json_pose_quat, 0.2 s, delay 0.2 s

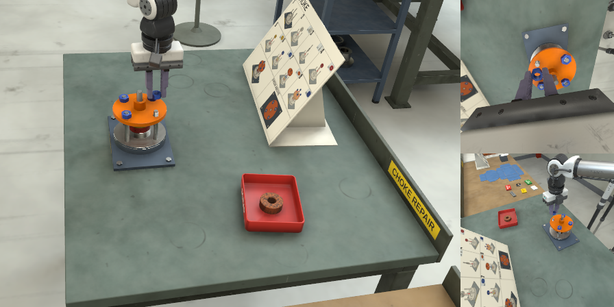R 703 -168 174, 0 0 -100, -99 15 0, 21. Base. Camera 323 -1219 896, 39 68 -62, 90 -43 10
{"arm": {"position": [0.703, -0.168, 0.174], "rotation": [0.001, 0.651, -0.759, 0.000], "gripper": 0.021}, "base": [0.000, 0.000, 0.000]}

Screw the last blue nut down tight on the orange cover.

{"arm": {"position": [0.703, -0.168, 0.165], "rotation": [0.001, 0.650, -0.760, 0.000], "gripper": 0.000}}
